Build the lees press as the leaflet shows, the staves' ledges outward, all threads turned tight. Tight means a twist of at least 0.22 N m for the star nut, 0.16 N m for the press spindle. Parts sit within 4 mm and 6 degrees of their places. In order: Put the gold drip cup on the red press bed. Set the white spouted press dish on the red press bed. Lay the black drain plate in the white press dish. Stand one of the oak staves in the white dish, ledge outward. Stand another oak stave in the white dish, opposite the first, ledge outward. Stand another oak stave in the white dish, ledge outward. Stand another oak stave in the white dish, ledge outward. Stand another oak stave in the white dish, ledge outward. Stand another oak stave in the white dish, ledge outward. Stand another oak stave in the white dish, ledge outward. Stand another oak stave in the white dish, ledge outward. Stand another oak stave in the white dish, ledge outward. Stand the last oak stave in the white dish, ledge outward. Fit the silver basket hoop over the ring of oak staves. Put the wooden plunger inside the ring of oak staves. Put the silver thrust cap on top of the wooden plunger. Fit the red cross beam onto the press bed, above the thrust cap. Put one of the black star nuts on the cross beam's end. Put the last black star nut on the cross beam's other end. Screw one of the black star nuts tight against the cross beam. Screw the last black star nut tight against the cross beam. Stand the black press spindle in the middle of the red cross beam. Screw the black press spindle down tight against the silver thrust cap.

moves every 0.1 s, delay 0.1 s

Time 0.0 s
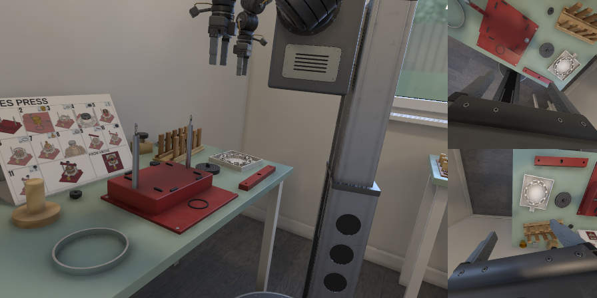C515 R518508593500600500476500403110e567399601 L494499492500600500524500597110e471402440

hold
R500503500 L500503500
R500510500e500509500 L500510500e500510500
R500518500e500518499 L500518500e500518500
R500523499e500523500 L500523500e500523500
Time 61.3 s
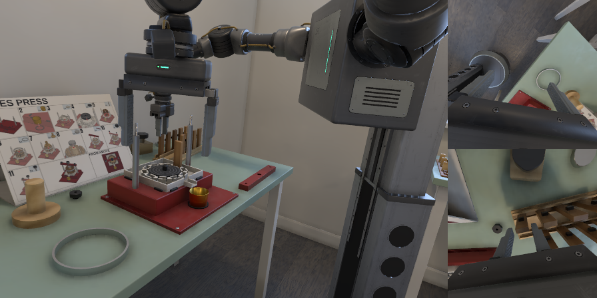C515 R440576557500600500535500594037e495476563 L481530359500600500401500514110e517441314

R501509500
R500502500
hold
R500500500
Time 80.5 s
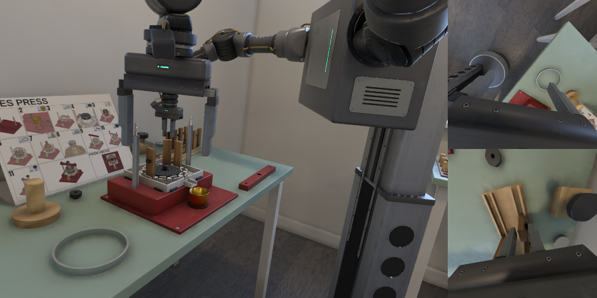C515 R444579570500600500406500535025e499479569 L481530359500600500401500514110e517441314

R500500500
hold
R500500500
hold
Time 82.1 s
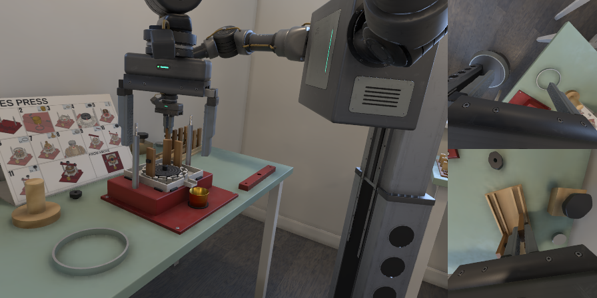C515 R444573570499600501407499536011e500476570 L481530359500600500401500514110e517441314

R494471477500506500500
R490479467500506499500
R488487462500506499500
R486491457499507500500
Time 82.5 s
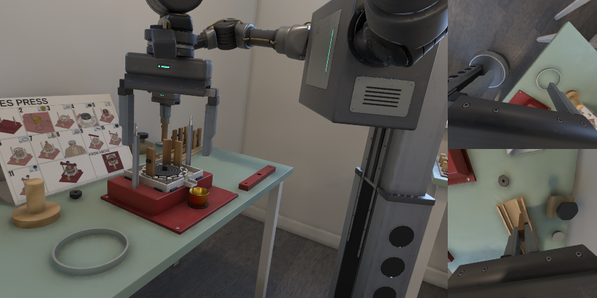C515 R441562559500600501410500544011e498469568 L481530359500600500401500514110e517441314

R485494451499507500500
R486494444500508500500
R489494441500508500500
R495494438500508500500
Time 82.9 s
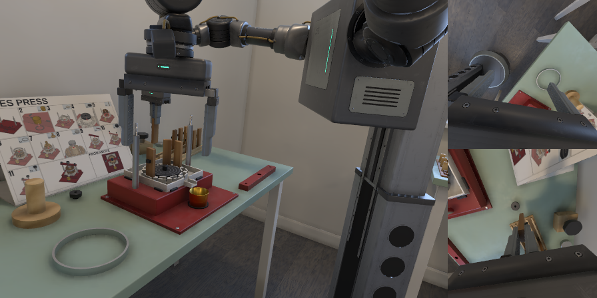C515 R436559537500600500416500554011e491468557 L481530359500600500401500514110e517441314

R502494437500509500500
R510494440500509500500e491492476
R517495443499508500500e493490479
R518495451499507500500
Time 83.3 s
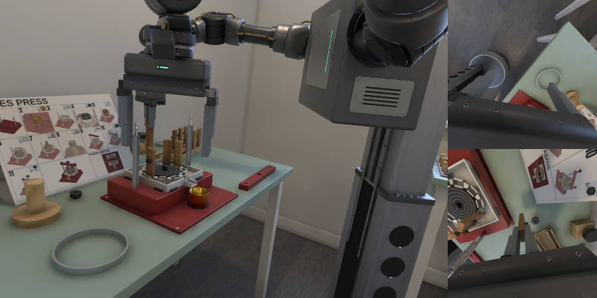C515 R438557511500600500423500564011e486467544 L481530359500600500401500514110e517441314

R514496464499505500500
R511497472499504500500e497494488
R509498477500503500500e497491486
R508499479500503500500e497494487
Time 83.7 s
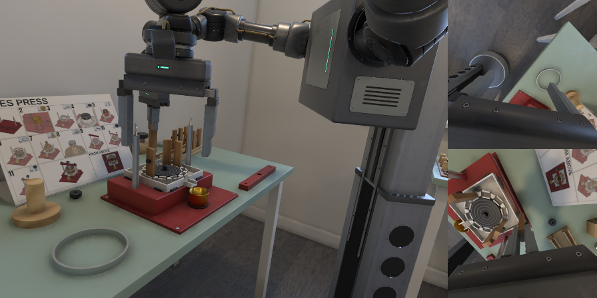C515 R445555496500600499428500570011e485465538 L481530359500600500401500514110e517441314

R509500479500503500500
R508501479500503500500
R508503481500504500500
R506507485499503500500
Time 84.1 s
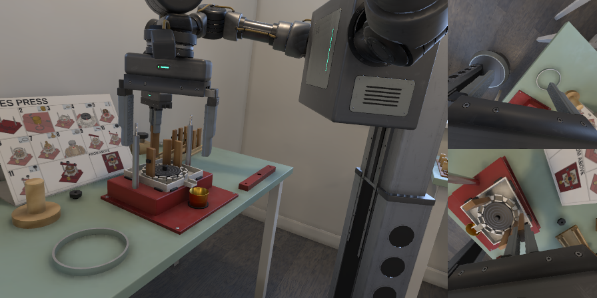C515 R448555487500600500432500573011e484463533 L481530359500600500401500514110e517441314

R504511491499502500500
R502510496
R500505499500501500500
hold
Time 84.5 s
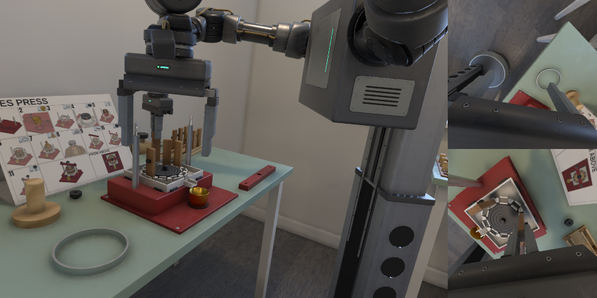C515 R450559484500600499434500575011e483466530 L481530359500600500401500514110e517441314

hold
hold
hold
R501502500501499500500
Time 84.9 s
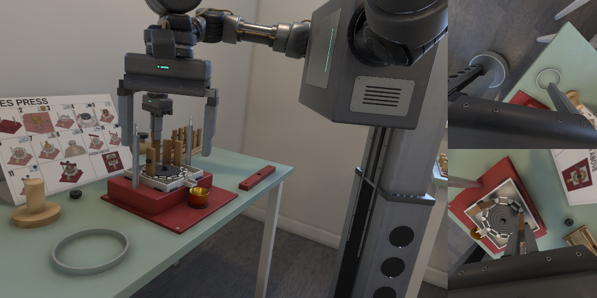C515 R450559484500600499434500575011e483467530 L481530359500600500401500514110e517441314

R501504500
R501504500
R500504500
R500507500
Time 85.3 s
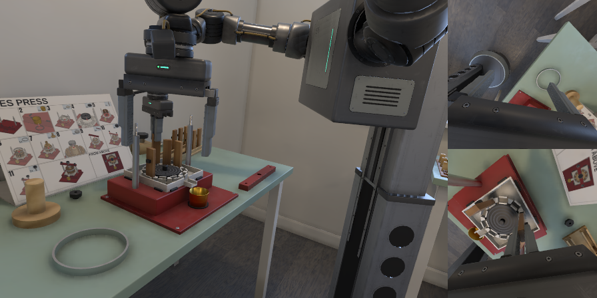C515 R450561484500600500434500575011e483467530 L481530359500600500401500514110e517441314

R500509500
R500510500
R500510500
hold
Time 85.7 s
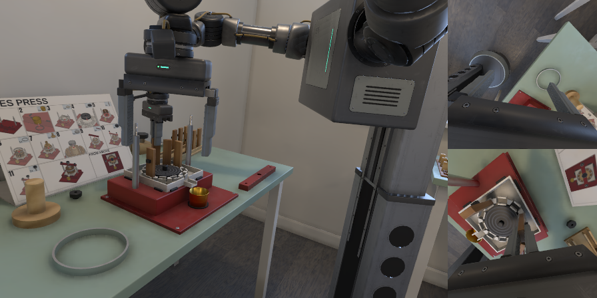C515 R450564484500600500434500575011e482470529 L481530359500600500401500514110e517441314

R500502501
hold
hold
R500501500500500500514
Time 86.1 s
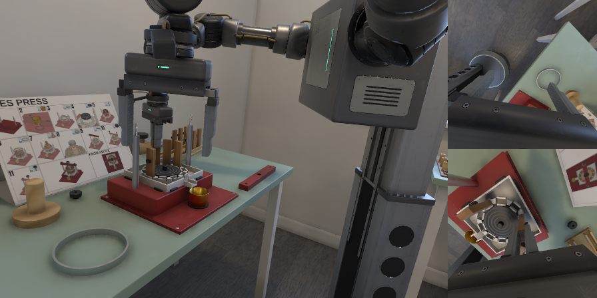C515 R450566484500600500434500575011e482471529 L481530359500600500401500514110e517441314

hold
hold
hold
R500495500
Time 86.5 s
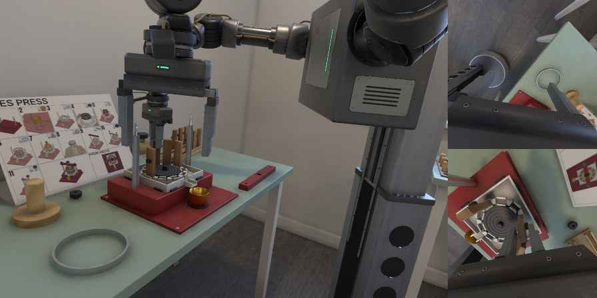C515 R450566484500600500434500575025e482471529 L481530359500600500401500514110e517441314

R500488500
R500479501500499500500
R501470502500498500500
R503467509500496499500
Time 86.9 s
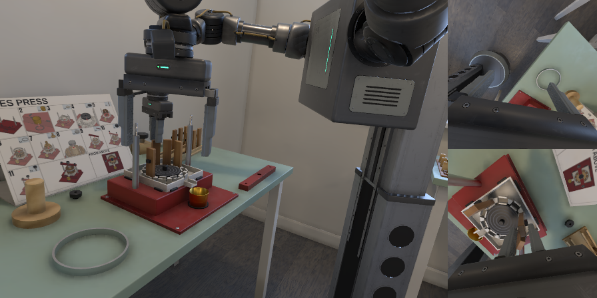C515 R450560484500600500433500574025e482468530 L481530359500600500401500514110e517441314

R505473519500494499500
R506484530500494500500e510477523
R507494536500494500500e511481525
R508501540500494500500
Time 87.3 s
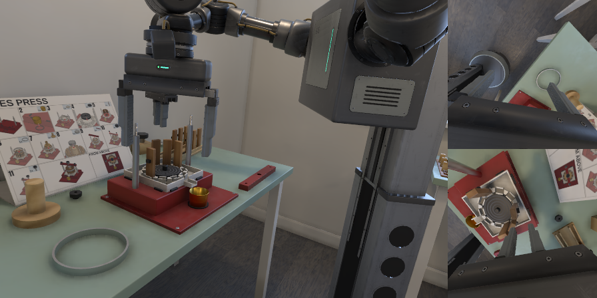C515 R451550493500600500427500568025e485459537 L481530359500600500401500514110e517441314

R509506544500493500500
R511510550500493499500
R512512557500492499500
R513513562500492500500
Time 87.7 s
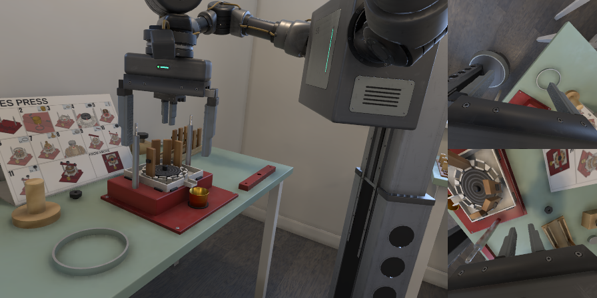C515 R455553513500600500420500561025e491457552 L481530359500600500401500514110e517441314

R513513563500492500500
R513513564500492500500
R513512562500491500500
R513512562500491500500
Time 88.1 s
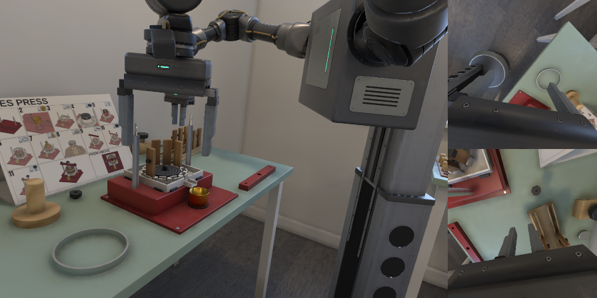C515 R460559540500600500414500550025e502460571 L481530359500600500401500514110e517441314

R513513563501492500500e529513531
R512512560501492500500e528518528
R512511554500492500500e525515523
R509509544500494500500
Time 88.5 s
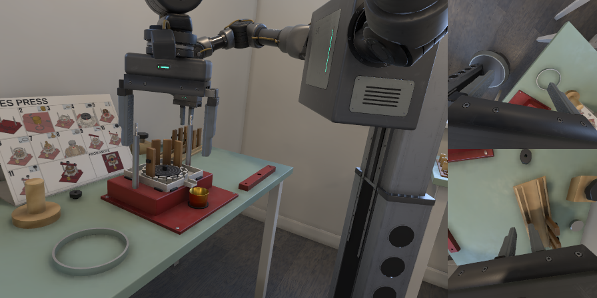C515 R464564566500600500408500539025e514466585 L481530359500600500401500514110e517441314

R506506529501496500500
R503503515
hold
R500500501500500500500
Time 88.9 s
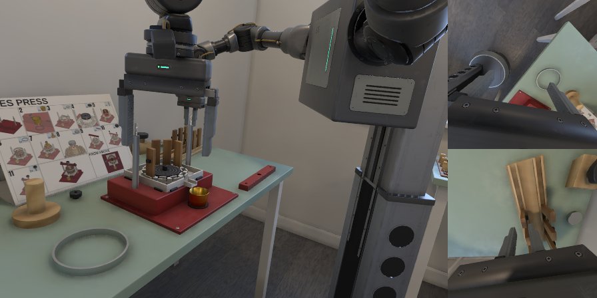C515 R466566578500600500406500534025e519468589 L481530359500600500401500514110e517441314

hold
hold
hold
hold
